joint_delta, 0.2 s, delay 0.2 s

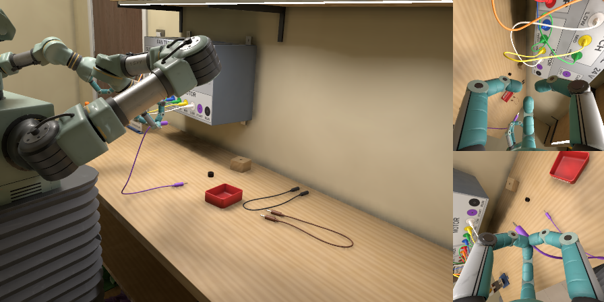R joints 124 29 -95 136 -138 112 80, 454 -95 229, 68 -6 -73, -72 15 -68, 1, tips 0 -7 130, 8 3 133, -9 4 133. L joints 109 65 -84 116 -107 58 48, 556 220 299, 69 -53 -49, 70 31 64, 24, tips 0 20 133, 17 -10 133, -18 -10 133. Torso joints 239. Base. Camera -357 -942 533, 77 56 -31, 60 -80 5

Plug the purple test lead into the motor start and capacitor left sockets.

R501492499496499501502499t500506497i486494489m514494489 L496505500496508495491499i500500500m500500500 B480430498
